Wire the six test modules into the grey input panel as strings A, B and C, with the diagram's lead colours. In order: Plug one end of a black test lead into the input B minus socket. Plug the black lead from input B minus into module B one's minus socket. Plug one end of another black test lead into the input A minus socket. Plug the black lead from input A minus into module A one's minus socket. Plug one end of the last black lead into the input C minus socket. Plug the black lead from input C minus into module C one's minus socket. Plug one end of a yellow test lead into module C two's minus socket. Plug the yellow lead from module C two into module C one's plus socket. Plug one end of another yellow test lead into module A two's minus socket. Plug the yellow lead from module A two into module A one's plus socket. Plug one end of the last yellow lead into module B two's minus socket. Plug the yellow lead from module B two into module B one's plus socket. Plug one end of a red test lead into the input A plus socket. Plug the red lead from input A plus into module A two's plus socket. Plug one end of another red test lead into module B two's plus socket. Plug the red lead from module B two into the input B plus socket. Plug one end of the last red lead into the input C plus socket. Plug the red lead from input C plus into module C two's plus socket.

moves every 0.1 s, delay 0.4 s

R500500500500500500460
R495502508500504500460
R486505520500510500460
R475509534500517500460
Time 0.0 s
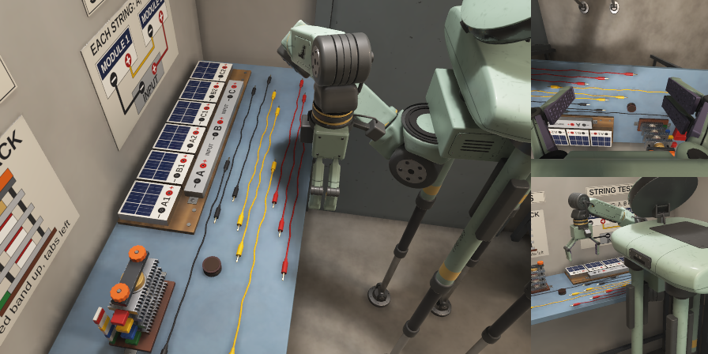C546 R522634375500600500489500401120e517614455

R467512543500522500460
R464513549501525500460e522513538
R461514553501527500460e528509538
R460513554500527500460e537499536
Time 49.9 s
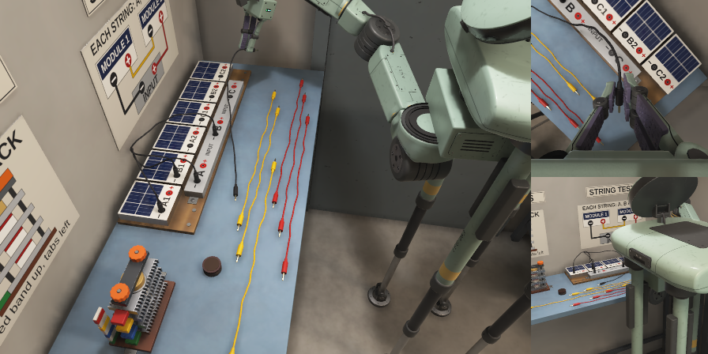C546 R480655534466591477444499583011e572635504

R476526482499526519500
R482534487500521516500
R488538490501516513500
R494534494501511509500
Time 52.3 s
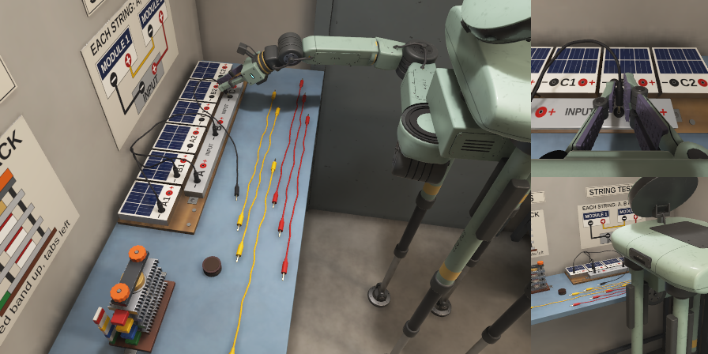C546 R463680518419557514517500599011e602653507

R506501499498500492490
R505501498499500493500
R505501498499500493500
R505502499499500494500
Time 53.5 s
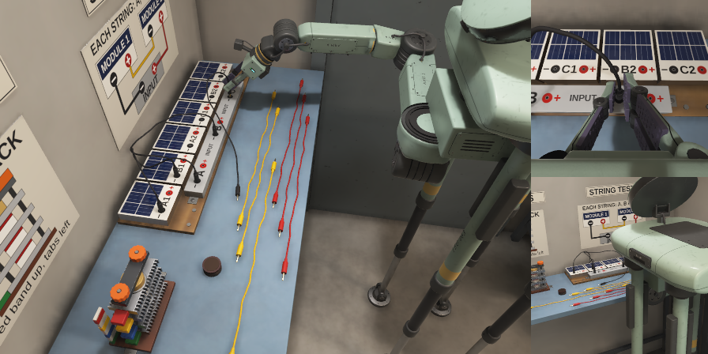C546 R467679517431572511516500599011e599644506

R501513500
R501514500
R501515500
R500516500
hold
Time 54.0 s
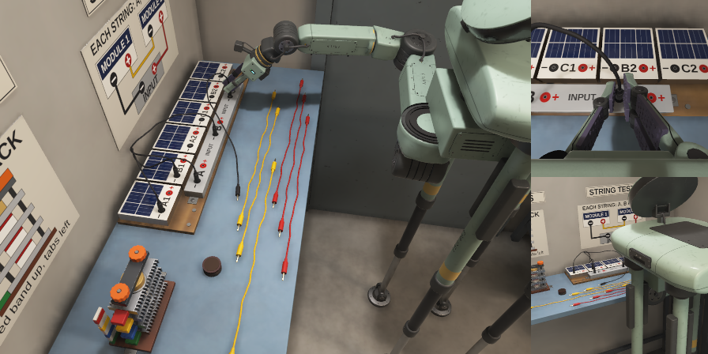C546 R467681517431572512516500599011e599645506

hold
R500509501
R500505501
R500502501
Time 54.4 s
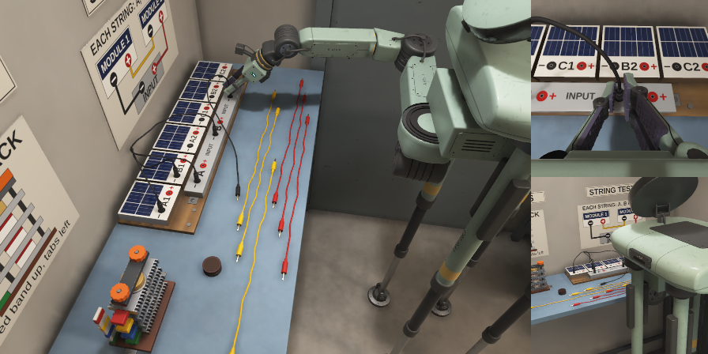C546 R467682517430570512516499599011e600646506

R500500500
hold
hold
R500499500500500500510
R500499501500500500509
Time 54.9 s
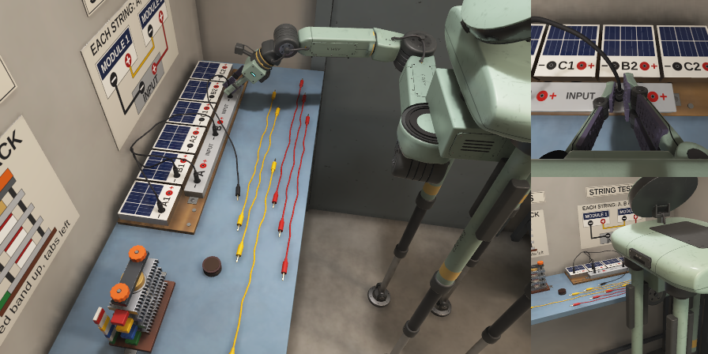C546 R467682517431571512516500599011e599646506

hold
R500500500
R503492499500501499500
R508478498500502498500
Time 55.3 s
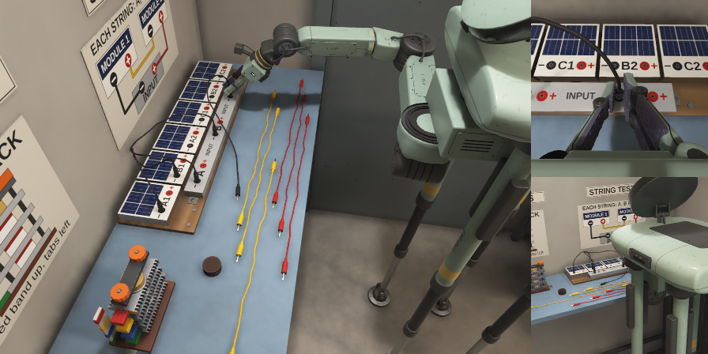C546 R467682517431572512516500599013e599645506

R514460494499504497500
R518448487498507495500
R518445474498511492500e498458487
R516451459497516489500e484469492
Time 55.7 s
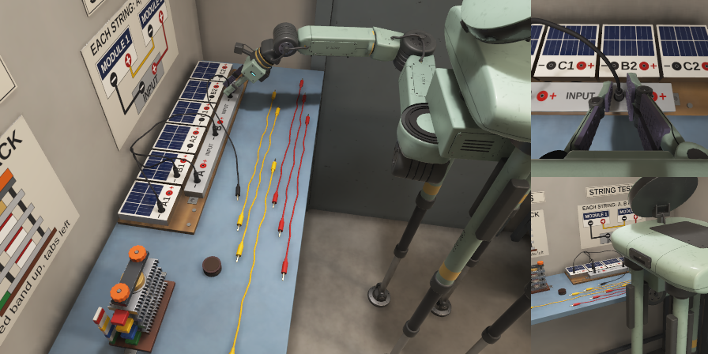C546 R467681517432572512517500599020e599645506

R510466446495519488500e467487500
R505480437494522488500e451497505
R501491433494523488500e443491500
R499497430493523489500e443480491
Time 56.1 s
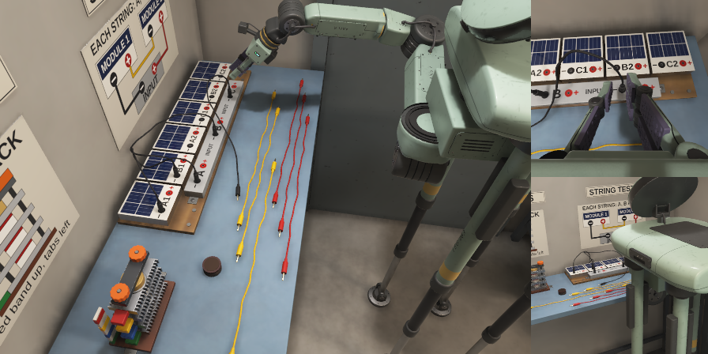C546 R474662512438577517526500597020e601631502

R498500429492522489500e441482487
R498501430491522490500e442483483
R497502430490522491500
R498503428489523491500
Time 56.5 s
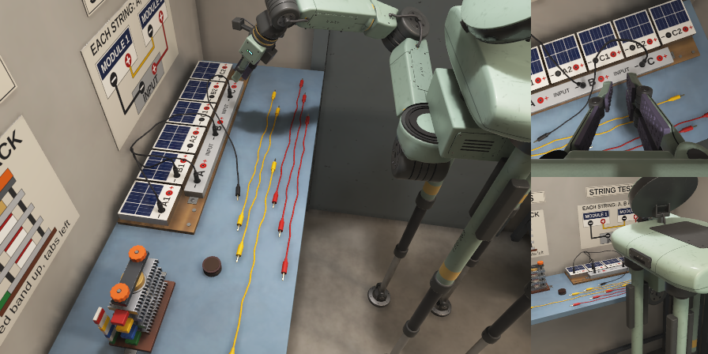C546 R477652488458587526553500585020e584627502

R498509429488524492500e453488475
R498519435487526494500e453507483
R498534443487527495500e460518491
R499548457487526496500e473522499
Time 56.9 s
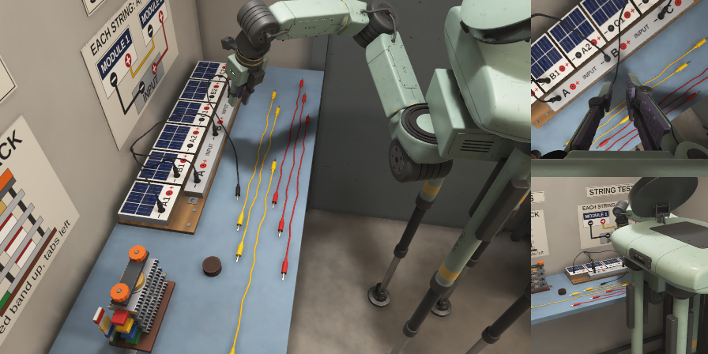C546 R477652460478594525576500565020e562618494

R499554472489523497500
R500551486491518499500
R500543495494513500500
R500532499496509500500
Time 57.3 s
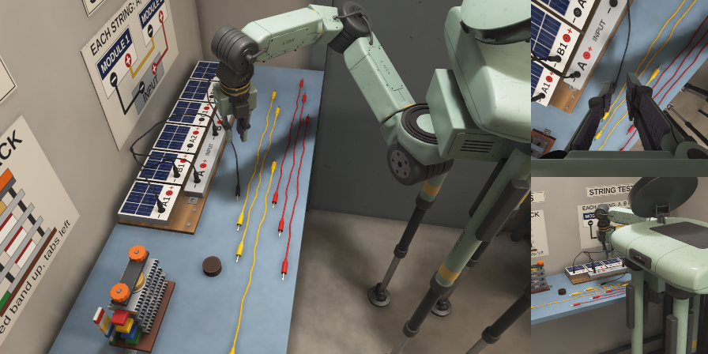C546 R477659433495599514594500534020e544618486

R500520500497506500500
R500509500
hold
hold
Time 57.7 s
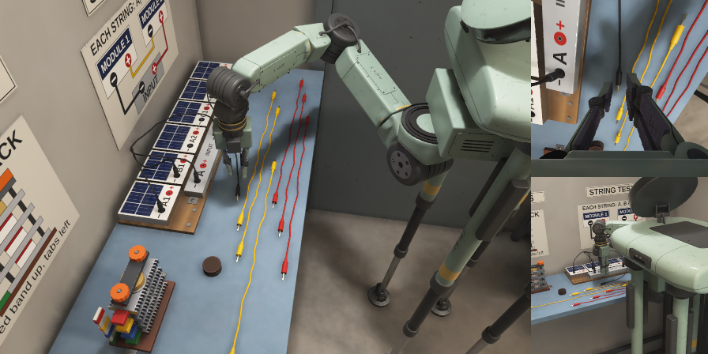C546 R477680425500600503600500508020e540626488

hold
R500507502
R500515504
R500519505
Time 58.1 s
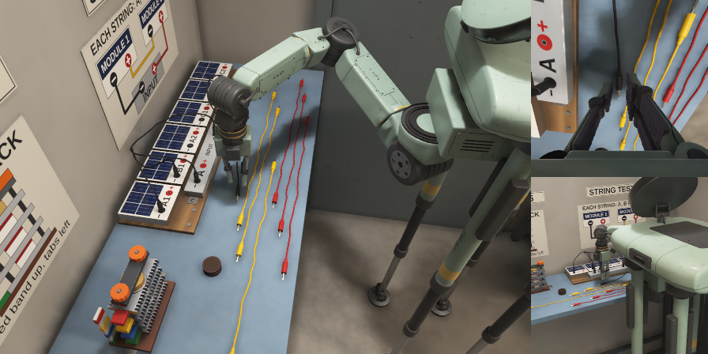C546 R477685425501600500600499502020e540629490

R500519504
R500515502
R500511501500501501500
hold
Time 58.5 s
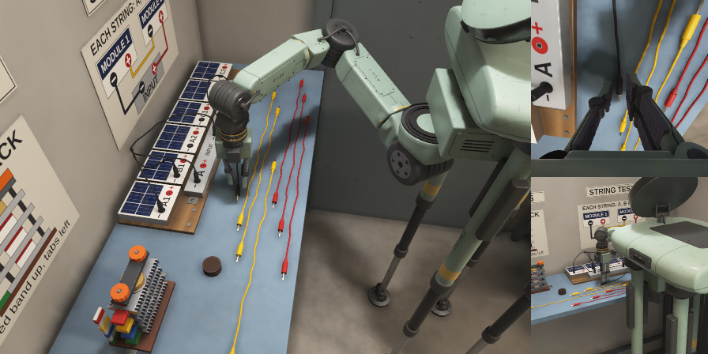C546 R477689426500600500600500502020e540630490

R500502500500500500488
R500500500
hold
hold
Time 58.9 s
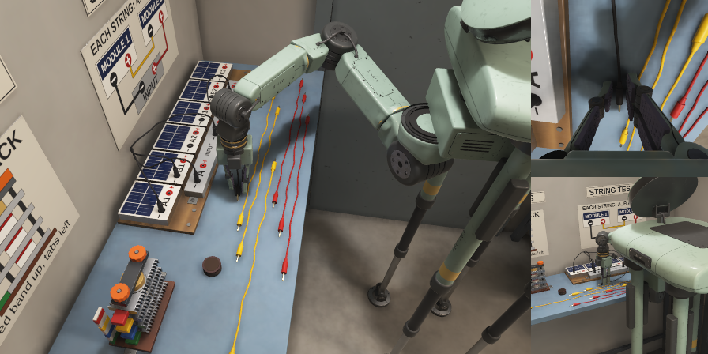C546 R477694427500600500600500502020e541632491

hold
hold
R500497500501499500500
R498483503503495500500e499494497
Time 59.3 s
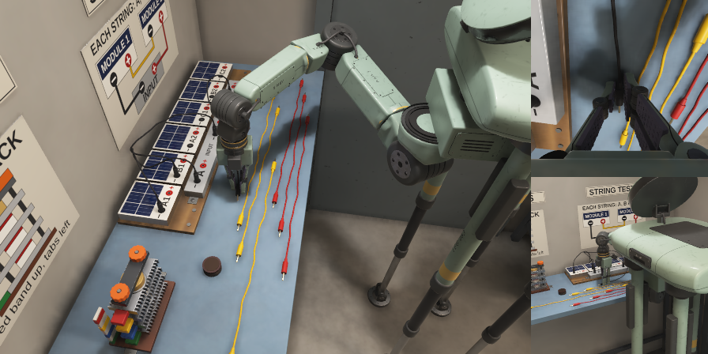C546 R477694427500600500600500502012e541633492

R496466507505490500500e499487494
R494449512507485501500
R491439517510480502500
R486438525513476503500
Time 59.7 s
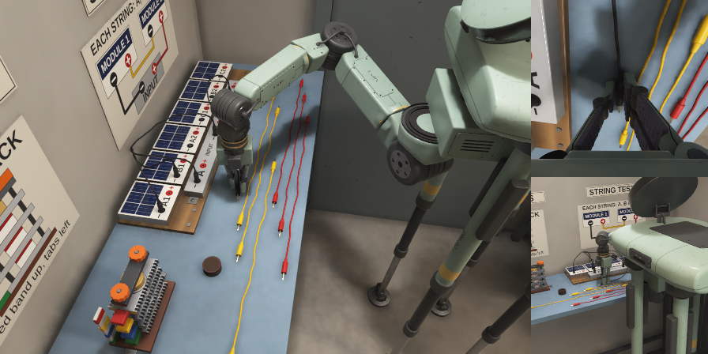C546 R477692428500600502600500505011e540632491

R481443534516473505500
R476455545518471508500
R472469552518471510500
R468482558518471513500
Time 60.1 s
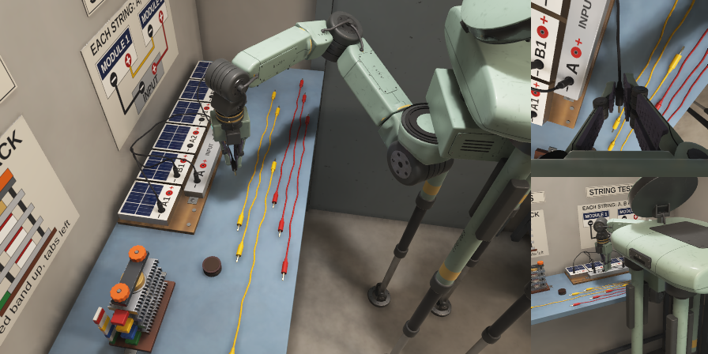C546 R474672433496599511596501526011e541624488

R465491562518471515500e523529527
R464499563516472518500e527543533
R464506561514472519500e532547532
R466515559512472521500
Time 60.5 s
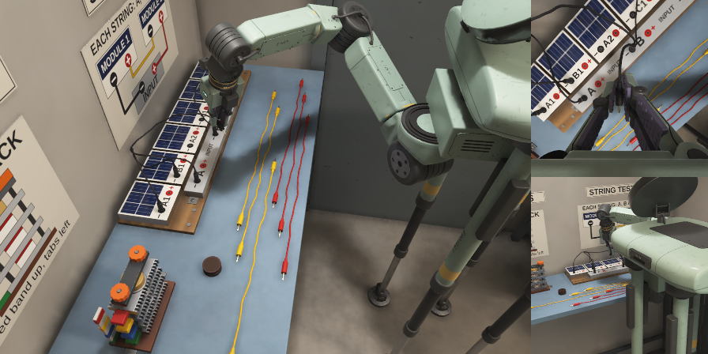C546 R464655451477593529578500562011e546617487

R472525551510473520500
R479535537507478517500
R486541524505482514500
R493537510502488510500
